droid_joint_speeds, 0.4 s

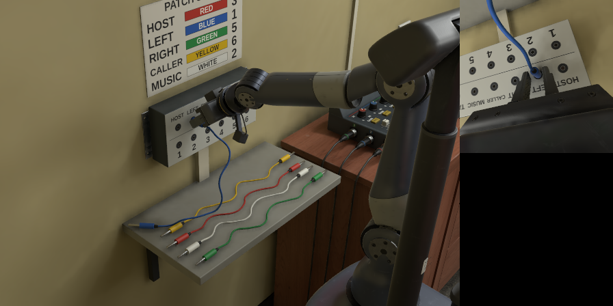R joints -15 9 95 -18 27 23, 567 101 248, 77 6 -64, -7 100 0, 25. Torso joints 402. Camera -412 912 953, 62 -58 -53, -68 -73 0

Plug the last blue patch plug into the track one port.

[-0.01, -0.04, 0.01, 0.01, 0.03, -0.01, 0.78, 0.000]
